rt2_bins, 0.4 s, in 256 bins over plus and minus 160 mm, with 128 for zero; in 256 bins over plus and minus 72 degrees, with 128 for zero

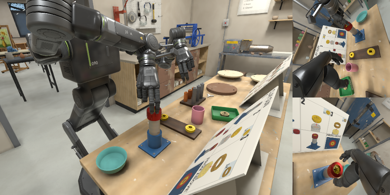R 466 -83 994, 1 -1 -100, 62 -78 1, 66, tips 14 6 124, 24 87 125, 6 87 125, -10 40 66, -21 39 59. L 454 213 1022, 26 14 -96, -48 88 0, 58, tips 15 -10 124, 24 -83 125, 6 -83 125, -10 -40 66, -22 -39 60. Base. Camera 739 -473 1247, -56 71 -42, 80 60 -4

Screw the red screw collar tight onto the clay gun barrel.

0 125 104 148 125 120 149 79 128 128 128 128 128 128 128 128 128 128 128 128 128 128 128 128 128 128 128 128 128 101 128 128 128 128 128 128 128 128 128 128 128 128 128 128 128 128 128 128
